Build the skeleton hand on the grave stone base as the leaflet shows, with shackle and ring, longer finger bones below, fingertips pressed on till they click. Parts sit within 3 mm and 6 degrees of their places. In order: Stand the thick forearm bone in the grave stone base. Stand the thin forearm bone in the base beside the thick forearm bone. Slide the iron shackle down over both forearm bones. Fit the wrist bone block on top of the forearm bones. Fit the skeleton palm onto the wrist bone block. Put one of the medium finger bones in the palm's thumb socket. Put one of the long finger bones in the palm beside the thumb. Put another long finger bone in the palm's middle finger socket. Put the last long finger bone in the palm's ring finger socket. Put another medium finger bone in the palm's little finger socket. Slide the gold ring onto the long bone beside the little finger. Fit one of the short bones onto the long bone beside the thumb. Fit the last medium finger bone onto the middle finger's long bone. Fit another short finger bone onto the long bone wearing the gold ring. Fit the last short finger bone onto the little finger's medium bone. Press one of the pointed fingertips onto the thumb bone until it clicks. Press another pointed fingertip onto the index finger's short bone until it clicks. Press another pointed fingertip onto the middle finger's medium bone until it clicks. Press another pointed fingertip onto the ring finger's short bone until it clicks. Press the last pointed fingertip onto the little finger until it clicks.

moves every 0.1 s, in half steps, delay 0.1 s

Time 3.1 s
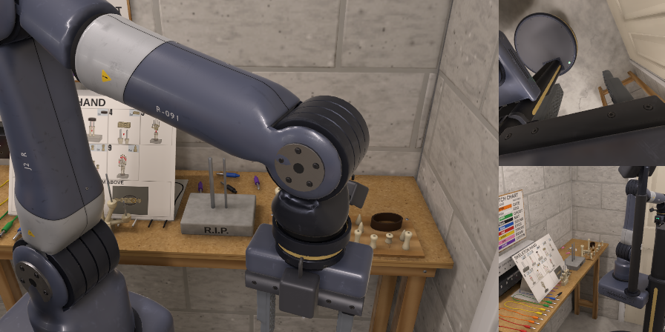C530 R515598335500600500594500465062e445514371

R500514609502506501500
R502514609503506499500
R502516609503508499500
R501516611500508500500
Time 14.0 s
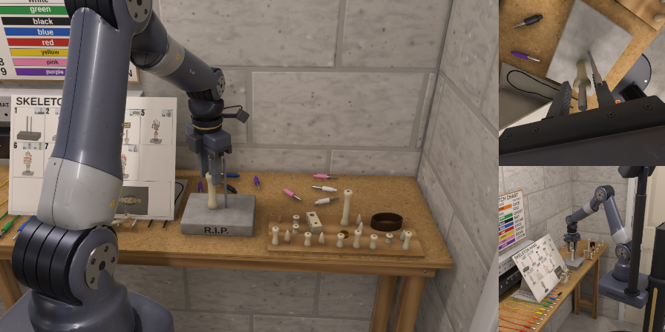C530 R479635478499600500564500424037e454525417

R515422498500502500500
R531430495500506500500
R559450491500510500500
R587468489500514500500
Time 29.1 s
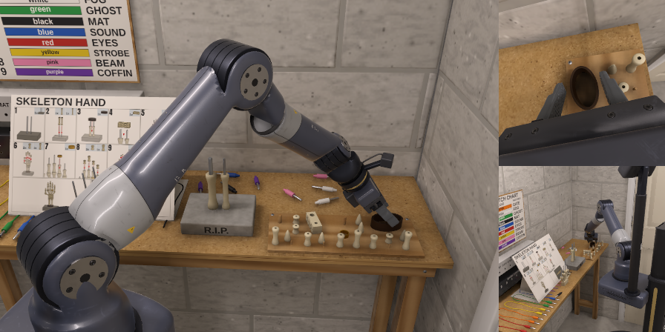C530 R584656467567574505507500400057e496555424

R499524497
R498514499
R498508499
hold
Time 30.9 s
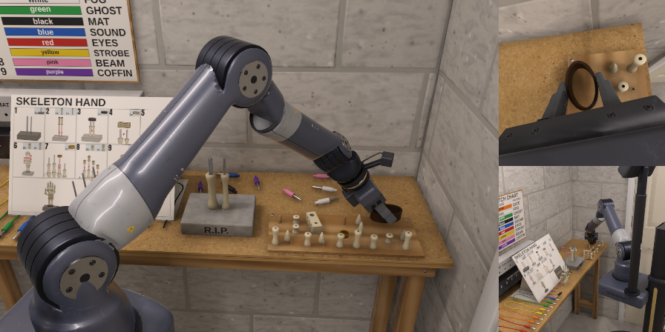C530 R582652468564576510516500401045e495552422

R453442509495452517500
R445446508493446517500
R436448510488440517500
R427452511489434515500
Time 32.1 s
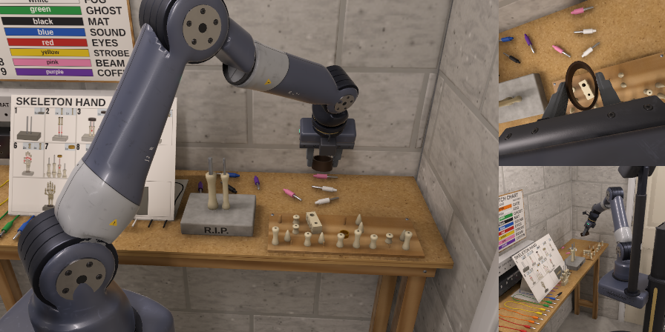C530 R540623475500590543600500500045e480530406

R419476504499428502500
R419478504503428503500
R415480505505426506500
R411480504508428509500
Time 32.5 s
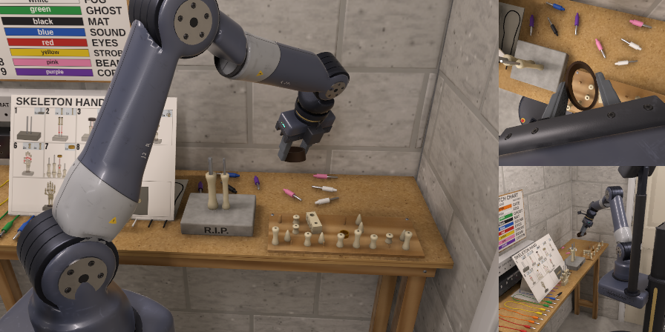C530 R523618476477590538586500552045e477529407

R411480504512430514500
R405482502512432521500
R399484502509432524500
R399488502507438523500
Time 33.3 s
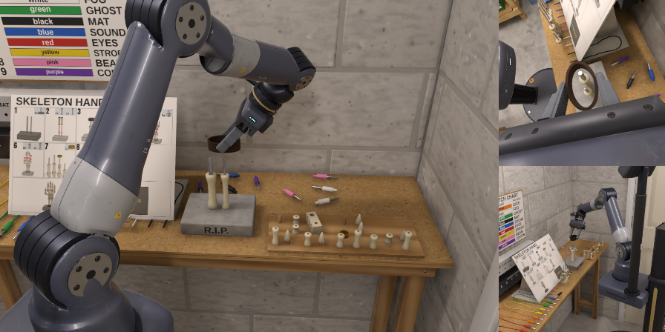C530 R485613478434575507511500599045e473532417

R492506498
hold
hold
hold
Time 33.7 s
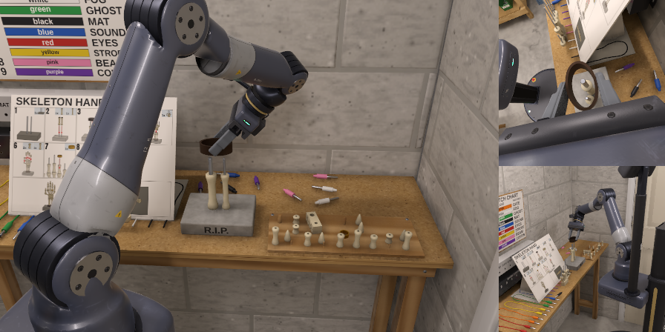C530 R482615478433574505507500600045e473533418

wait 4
R499512496
R499526496503498499500
R499540497
R499544497
R499544497
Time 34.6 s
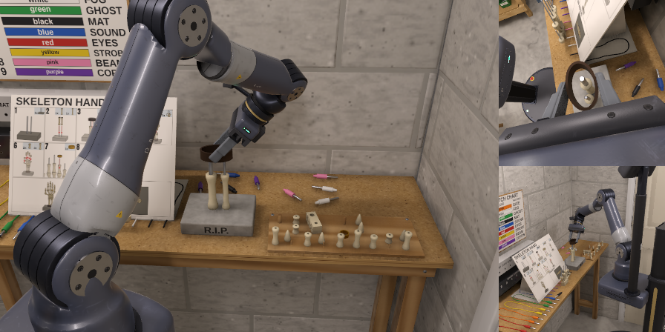C530 R481620478433574505506499600045e474534420

R501538498
R501528498
R499520497
R499514497
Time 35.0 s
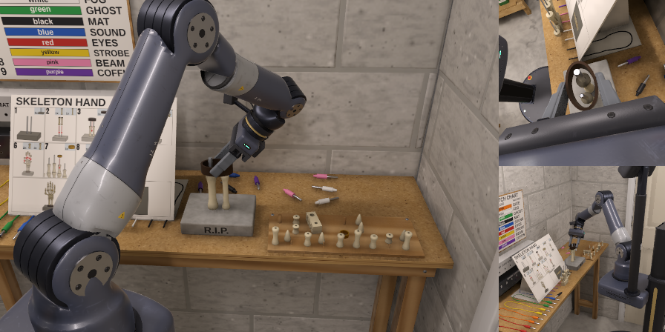C530 R481629478433574505506499600045e476537422

R498512499
R500508500
hold
hold
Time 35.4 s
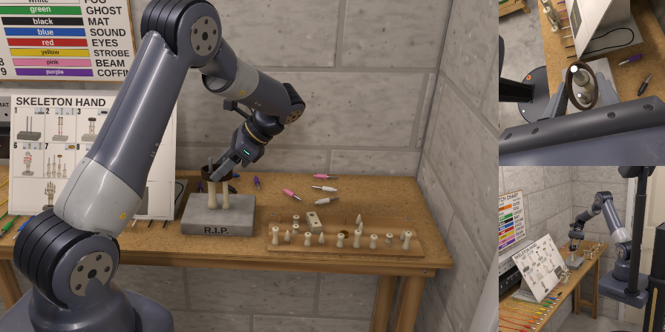C530 R481631478433574505506499600045e477538423

hold
R499510497
R499526497
R499544497
R501556498
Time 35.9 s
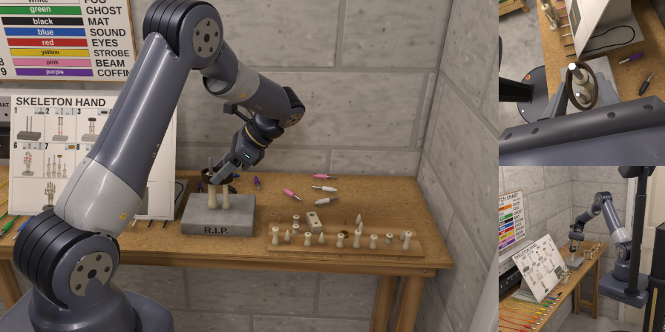C530 R481635478433574505506499600045e478539424

R501562498
R501560498
R499550497
R498540499
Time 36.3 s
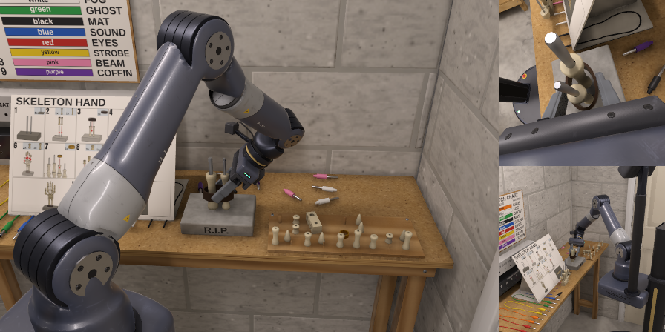C530 R482647478433574505506499600045e482546429

R498522499
R499512497
R499506497
hold
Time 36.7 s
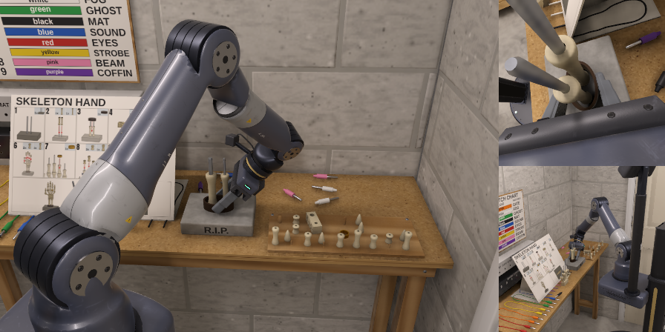C530 R481653478433574505506499600045e483549431

hold
R499502497501500498512
hold
hold
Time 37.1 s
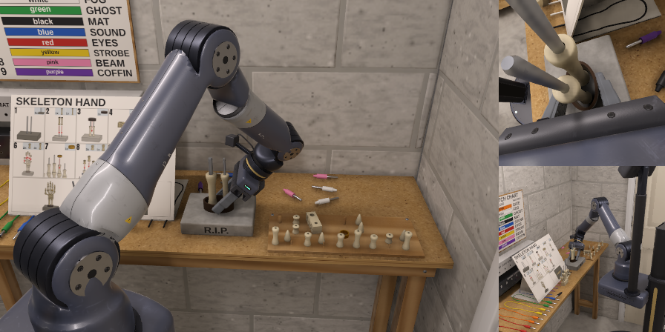C530 R482654478433574505506499600050e483549431

R498500499
R504494499
R513484498
R528468496499504497500
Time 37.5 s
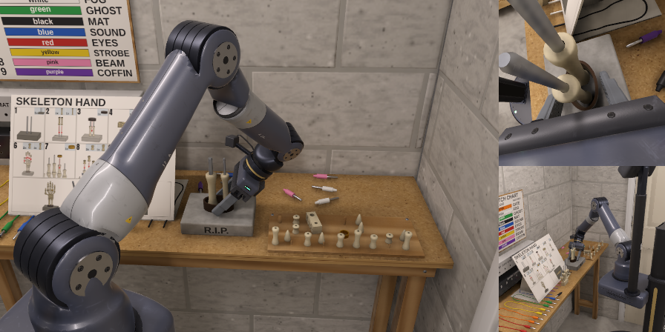C530 R482654478433574505506499600057e483549431

R543458497499510496500
R554458496499518491500
R554468496498526485500
R552480495497532482500
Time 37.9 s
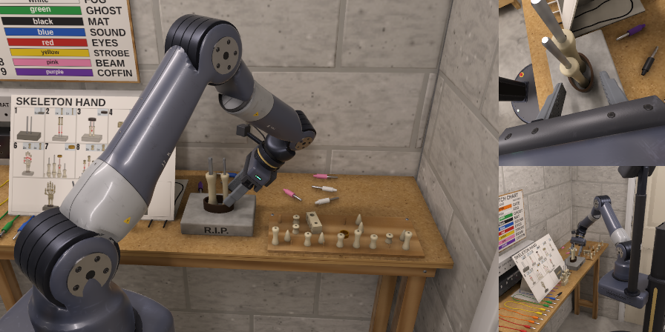C530 R489647477435576508512500599057e484545426

R550488495495534482500
R549494492493534481500
R546496493493534481500
R544498493493534483500
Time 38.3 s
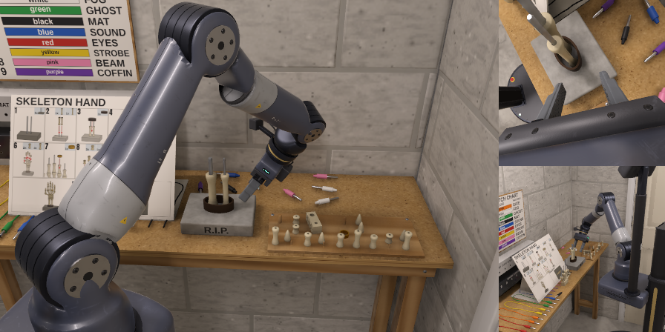C530 R501643476451585520538500593057e483540420

R543500490492534485500
R541502490490534484500
R541504490488534484500
R540504492488534486500
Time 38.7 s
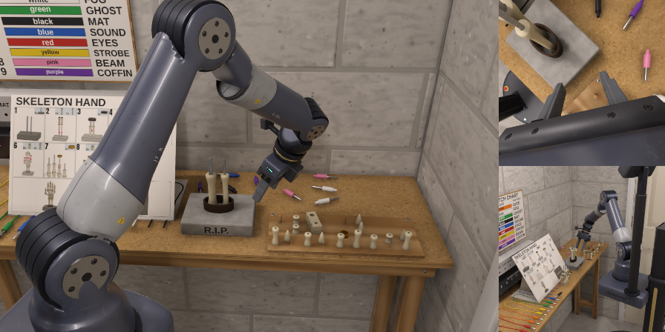C530 R511643474467591525560500580057e482537416

R541506490488534486500
R541506488485534487500
R541508488485534487500
R541510488485534489500
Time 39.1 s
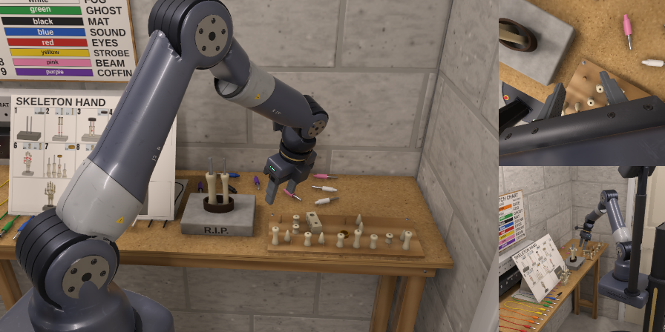C530 R519645473481595523577500564057e481536416

R540510485484534491500
R543512484484534491500
R545514485484534491500
R543520484483532493500
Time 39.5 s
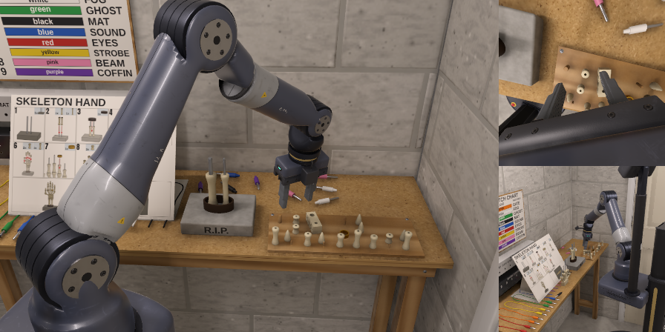C530 R529647469494599513592500540057e483538417

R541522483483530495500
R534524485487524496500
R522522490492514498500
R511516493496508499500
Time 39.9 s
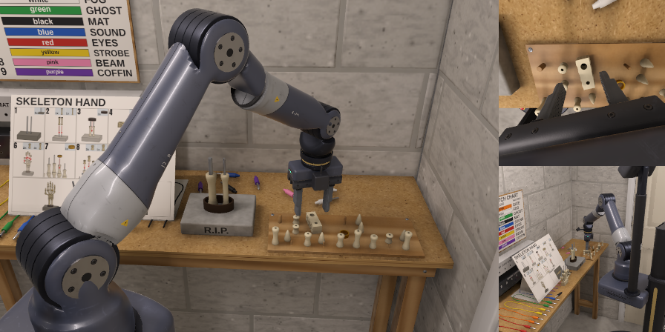C530 R538652466500600502598500519057e487543420

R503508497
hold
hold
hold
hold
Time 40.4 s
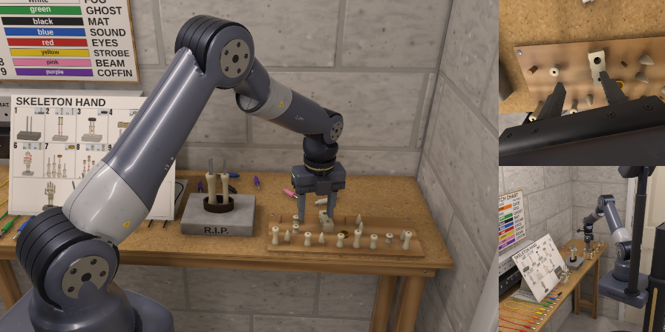C530 R540655466500600500599500515057e489545421

R504488499500502500475
R513478500500504500500
R526482504500508500500
R536494507500512500500
R530510505502510501500
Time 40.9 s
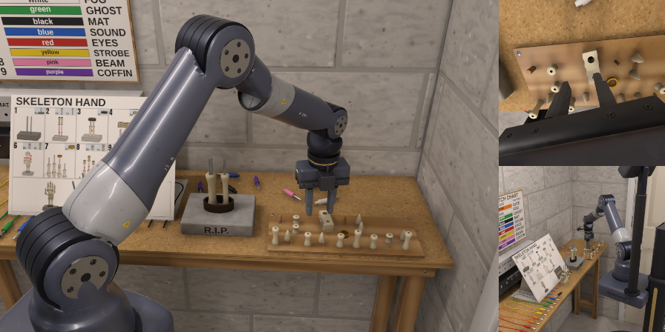C530 R543652466500600500599500512034e489546421

R516520501502506501500
R506514500
hold
hold
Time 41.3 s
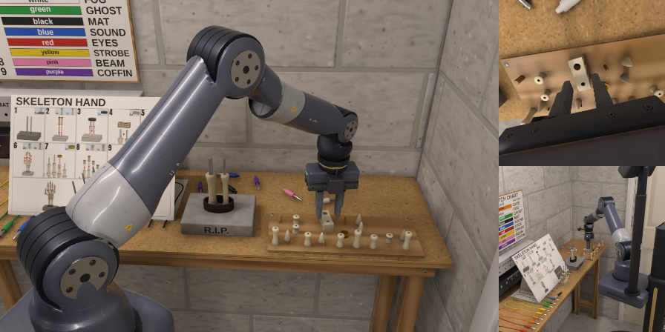C530 R547655467499600501600500507032e493550422

hold
hold
R498508499
R498518499
R498526499
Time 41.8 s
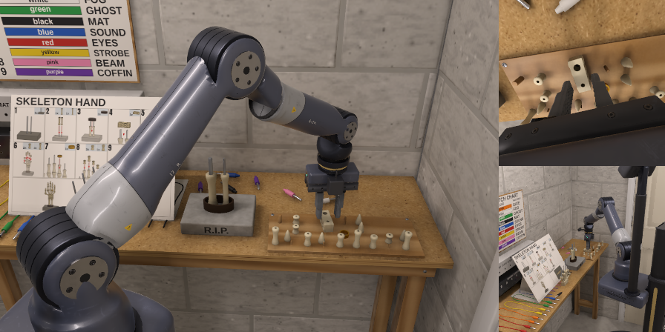C530 R547656467500600501600500507032e493550422

R498528499
R499524497
R499514497
R499506497
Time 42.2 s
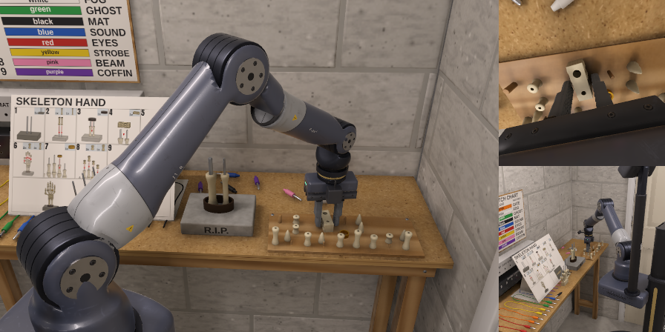C530 R547661467500600501600500507032e494553423

hold
hold
hold
R500498500500500500468
hold
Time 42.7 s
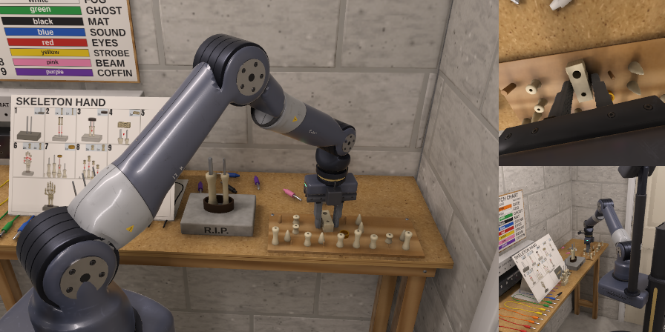C530 R547662467500600501600500507032e495553424

hold
hold
R499492497
R499478497
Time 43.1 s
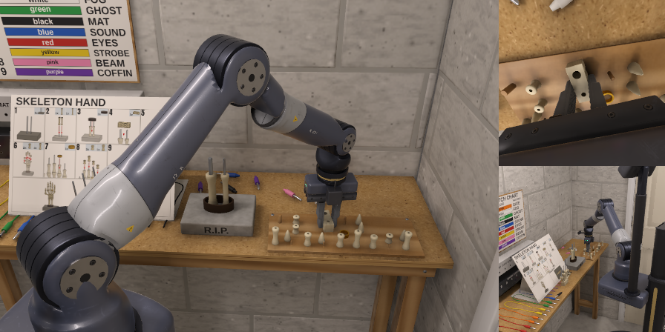C530 R547662467500600501600500507021e495553424

R494454500500494500500
R489430503500482500500
R478416504500470500500
R469418507500464500500
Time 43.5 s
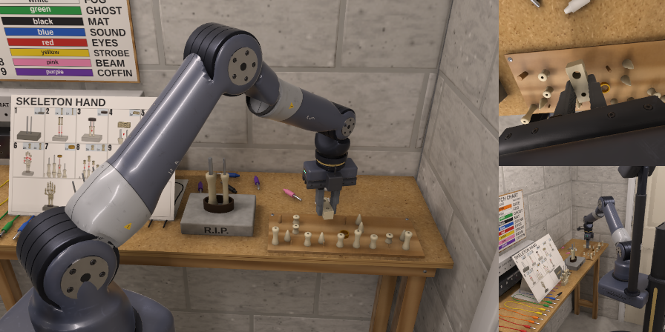C530 R545651468500600501599500515021e492548422

R459426510500462500500
R455436511497462501500
R453444510497462501500
R452450512500460500500
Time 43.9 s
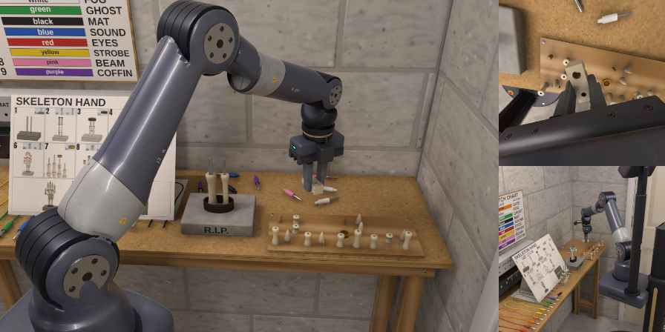C530 R537636470499600500590500543021e483539419

R450454514502460501500
R448458513500462500500
R448462513500462500500
R445464514500462500500
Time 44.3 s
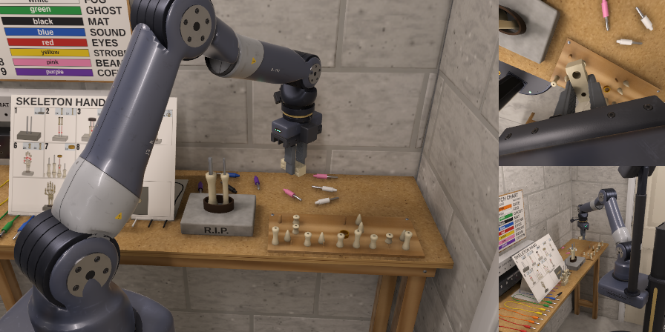C530 R526626473500600500574500567021e475533417

R443468514499462502500
R443470514499462502500
R440470517500460500500
R436472518500460500500
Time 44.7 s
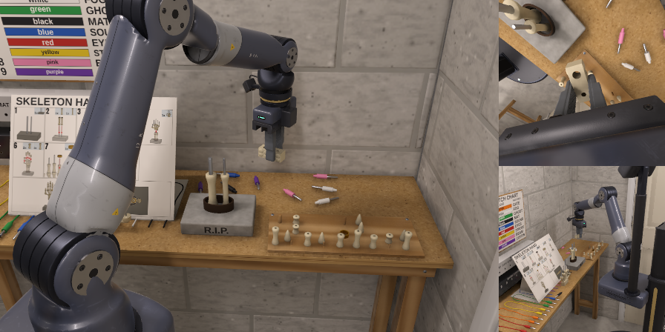C530 R514620477499600500551500586021e468529415

R432476517500462500500
R427478519502462501500
R423482520499464502500
R420488521499466502500
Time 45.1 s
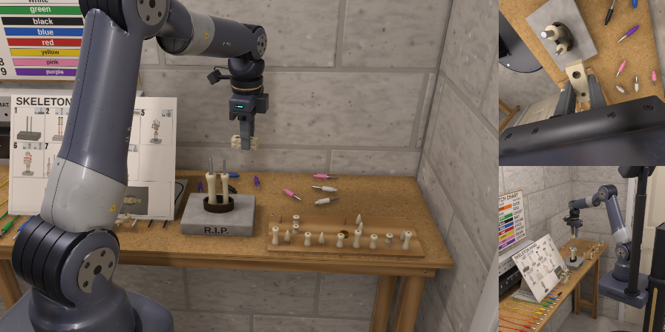C530 R498615481500600500524500597021e460525414

R431500519500474500500
R452510512502486501500
R477512506501494503500
R492506500
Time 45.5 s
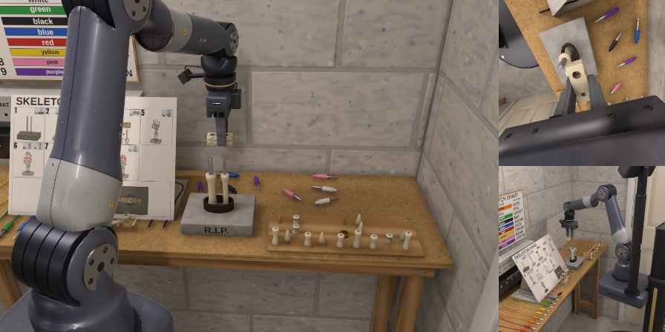C530 R486615485500600500509500600021e454524414

R499500497500500500500
R501498498
hold
R500500494
R500504481
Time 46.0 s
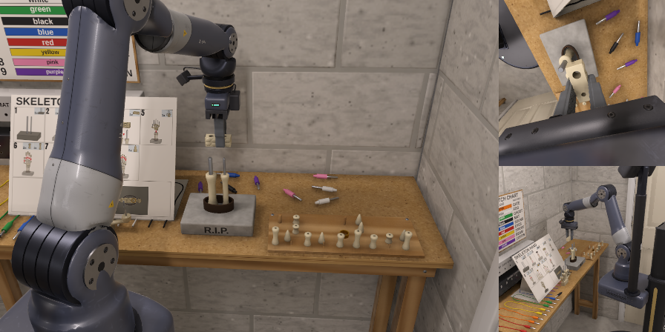C530 R485616485499600500508500600021e454524414

R499506470
R497510461
R498510466
R500510481
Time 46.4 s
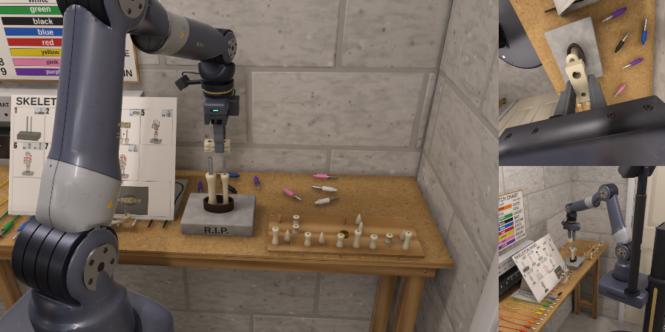C530 R485618479499600500508500600021e453522411

R500510494
R501512498499500497500
R500510500
R500508500500500500500
